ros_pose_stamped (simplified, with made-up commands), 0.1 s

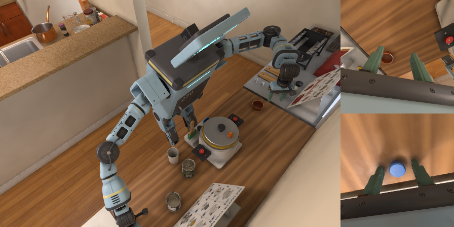R 332 -677 13, 0 0 -100, 100 0 0, 58. L 442 323 310, 0 0 -100, -70 -71 0, 56. Base. Camera 651 -603 1209, -49 37 -79, 67 74 -7
right_pose: {position: {x: 0.3322, y: -0.6772, z: 0.0132}, orientation: {x: -0.706, y: -0.708, z: 0.001, w: 0.000}}
right_gripper: {position: 0.0578}
left_pose: {position: {x: 0.4423, y: 0.3228, z: 0.3097}, orientation: {x: 0.925, y: -0.380, z: 0.002, w: 0.001}}
left_gripper: {position: 0.0559}
base: {forward: 0.0000, left: 0.0000, turn_left: 0.000}

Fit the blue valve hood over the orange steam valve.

right_pose: {position: {x: 0.3323, y: -0.6771, z: 0.0130}, orientation: {x: -0.706, y: -0.708, z: 0.001, w: 0.000}}
right_gripper: {position: 0.0178}
left_pose: {position: {x: 0.4422, y: 0.3230, z: 0.3094}, orientation: {x: 0.925, y: -0.380, z: 0.002, w: 0.001}}
base: {forward: 0.0001, left: 0.0001, turn_left: 0.000}
